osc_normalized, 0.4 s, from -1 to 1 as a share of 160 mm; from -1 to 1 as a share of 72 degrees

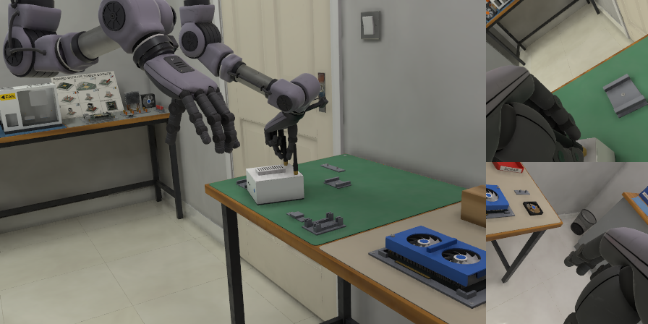R 400 -299 303, 0 0 -100, 100 0 0, 96, tips 15 -12 123, 26 105 124, 5 106 125, -16 106 122, -40 102 103. L 208 346 102, 0 1 -100, 93 -37 0, 7, tips 14 -33 124, 21 -55 125, 5 -55 126, -11 -40 66, -27 -38 59. Base. Camera 884 -922 475, -53 81 -26, 85 53 -7

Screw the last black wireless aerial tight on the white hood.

[0.000, 0.000, 0.000, 0.000, 0.000, 0.000, -1.00, 0.000, 0.000, 0.000, 0.000, 0.000, 0.000, 0.000, 0.000, 0.000, 0.000, 0.000, 0.000, 0.000, 0.000, 0.000, 0.014, -0.005, 0.001, 0.001, -0.005, -0.514, 1.00, 0.006, -0.073, -0.025, 0.000, 0.037, -0.011, 0.000, 0.038, -0.015, 0.001, -0.001, -0.028, 0.003, -0.001, -0.018, 0.000, 0.000, 0.000]
